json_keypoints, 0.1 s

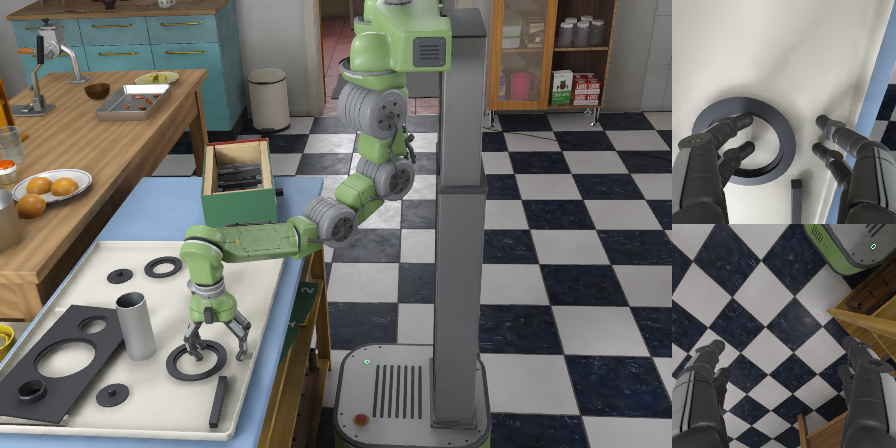R 65 -597 725, 0 0 -100, 69 72 0, 126, tips 18 -74 147, 18 74 147, -18 74 147, -18 -74 147. L 396 491 802, 0 0 -100, -100 -5 0, 69, tips 19 43 147, 18 -43 147, -18 -43 147, -18 43 147. Base. Camera -19 1634 1756, 12 -86 -49, -99 -10 -5
{"right": {"points": [64.7, -597.0, 844.5, 14.0, -649.3, 724.4, 115.1, -543.9, 724.6], "thumb": [18.4, -73.9, 146.7], "index": [18.4, 73.7, 146.7], "middle": [-18.4, 73.7, 146.7], "ring": [-18.4, -73.7, 146.7]}, "left": {"points": [396.4, 490.3, 921.7, 351.5, 488.3, 801.8, 440.8, 492.9, 801.6], "thumb": [18.6, 42.8, 146.6], "index": [18.4, -42.6, 146.6], "middle": [-18.4, -42.6, 146.5], "ring": [-18.4, 42.7, 147.0]}, "base": [0.0, 0.0, 0.000]}

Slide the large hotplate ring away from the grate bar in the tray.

{"right": {"index": [18.4, 73.6, 146.7], "middle": [-18.4, 73.6, 146.7], "ring": [-18.4, -73.6, 146.7]}, "left": {"points": [397.9, 473.1, 921.2, 352.7, 470.5, 801.4, 442.1, 475.2, 801.0], "thumb": [18.6, 43.2, 146.7], "index": [18.4, -42.0, 146.6], "middle": [-18.4, -42.3, 146.3], "ring": [-18.4, 42.7, 147.1]}}
